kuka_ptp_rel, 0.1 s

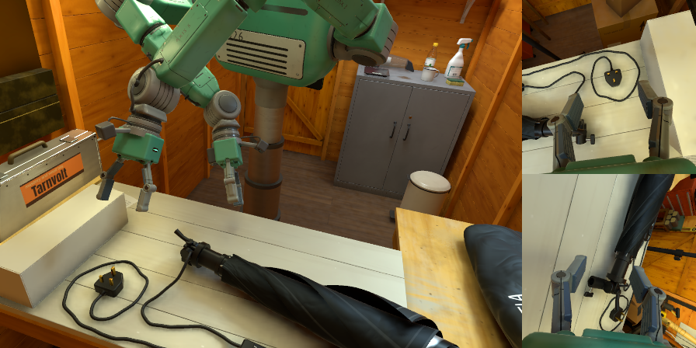R joints 102 -11 53 101 33 39 33, 425 178 121, 43 54 -72, 71 30 64, 59. L joints 120 -11 29 86 -89 -37 -68, 629 63 175, 55 13 -82, 26 -97 2, 73. Torso joints 462. Base. Camera 944 546 561, -74 -44 -50, -55 83 8

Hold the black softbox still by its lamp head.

R: PTP_REL {A1 -0.83, A2 -0.45, A3 0.17, A4 -1.64, A5 -0.53, A6 2.33, A7 1.40}
L: PTP_REL {A1 -1.17, A2 -0.87, A3 -0.19, A4 -1.66, A5 0.78, A6 -0.92, A7 -0.30}
